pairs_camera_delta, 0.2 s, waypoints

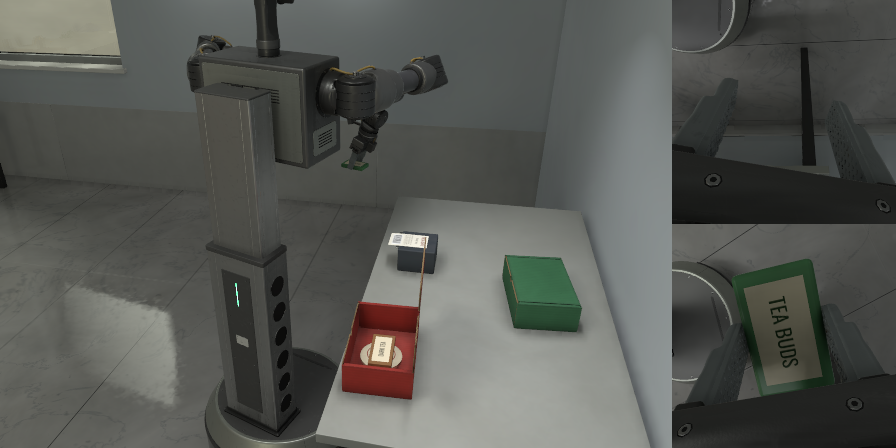R 71 -226 2163, -31 74 59, 51 -39 76, 55. L -182 -278 2165, 19 91 35, 50 -40 76, 67. Base. Camera 935, -2 -89 -46

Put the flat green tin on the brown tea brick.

R: position x=+0 y=+0 z=-1 rotation rx=+0.2 ry=+0.4 rz=+0.1 grip=-4 | L: position x=-1 y=+0 z=-1 rotation rx=+0.1 ry=+0.0 rz=+0.0 | base forward=-17 left=+0 turn_left=-0.1
